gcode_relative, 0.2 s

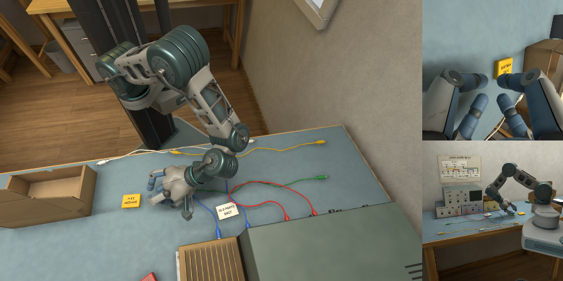R 351 -346 49, -55 -54 -64, -82 19 55, 26, tips 0 -23 157, 22 0 158, 0 22 157, -22 0 157. Base. Camera 606 -381 664, -33 41 -85, 79 61 -1

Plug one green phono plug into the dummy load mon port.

G91 G1 X-0.5 Y-2.6 Z-12.3 A0.0 B0.0 C0.0 S26.4
